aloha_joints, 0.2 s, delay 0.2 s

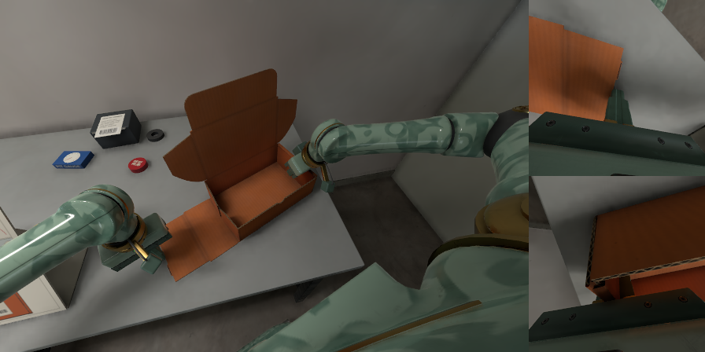R joints 65 72 -77 123 65 -70 73, 482 -315 26, 46 6 -89, -12 99 0, 9. L joints 71 32 -79 112 101 -112 121, 427 100 13, 0 -4 -100, -14 99 -4, 0. Torso joints 252. Base. Camera 168 -36 501, 55 -31 -77, -49 -87 0
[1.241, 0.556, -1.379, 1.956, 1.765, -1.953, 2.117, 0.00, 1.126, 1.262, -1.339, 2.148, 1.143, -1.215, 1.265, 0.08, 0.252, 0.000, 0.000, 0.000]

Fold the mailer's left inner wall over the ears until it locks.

[1.064, 0.711, -1.171, 2.052, 1.656, -1.657, 1.830, 0.00, 1.118, 1.253, -1.345, 2.134, 1.137, -1.203, 1.259, 0.06, 0.252, 0.000, 0.000, 0.000]
